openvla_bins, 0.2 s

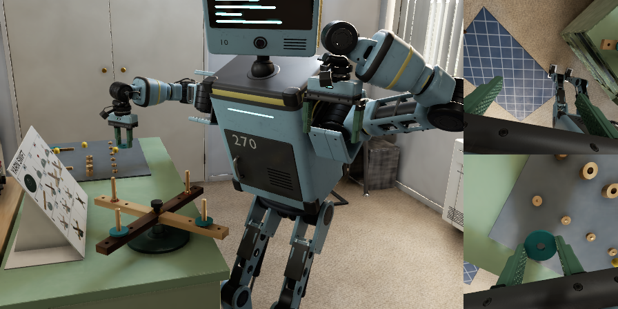R -425 -42 1807, -2 95 32, -89 -16 42, 43. L 224 -51 1038, -2 95 32, -78 -21 59, 110. Base. Camera 643, 1 -95 -31

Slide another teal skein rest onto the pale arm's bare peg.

135 133 91 127 128 128 78 128 128 128 128 128 128 255 128 128 128
